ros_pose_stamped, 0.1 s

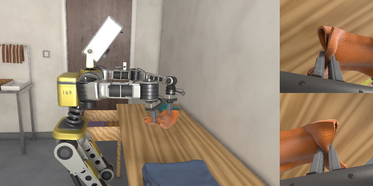R 423 -50 911, 16 1 -99, -67 -74 -12, 10. L 549 87 911, -1 -15 -99, -69 -71 11, 9. Base. Camera 171 -1209 1363, 13 96 -24, 99 -12 5
right_pose: {position: {x: 0.4226, y: -0.0498, z: 0.9111}, orientation: {x: -0.929, y: 0.362, z: -0.075, w: 0.035}}
right_gripper: {position: 0.0104}
left_pose: {position: {x: 0.5492, y: 0.0869, z: 0.9110}, orientation: {x: 0.925, y: -0.373, z: 0.025, w: 0.071}}
left_gripper: {position: 0.0094}
base: {forward: 0.0000, left: 0.0000, turn_left: 0.000}

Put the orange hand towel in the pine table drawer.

right_pose: {position: {x: 0.4059, y: -0.0285, z: 0.9125}, orientation: {x: -0.904, y: 0.420, z: -0.074, w: 0.027}}
right_gripper: {position: 0.0062}
left_pose: {position: {x: 0.5453, y: 0.0905, z: 0.9124}, orientation: {x: 0.901, y: -0.427, z: 0.024, w: 0.070}}
left_gripper: {position: 0.0051}
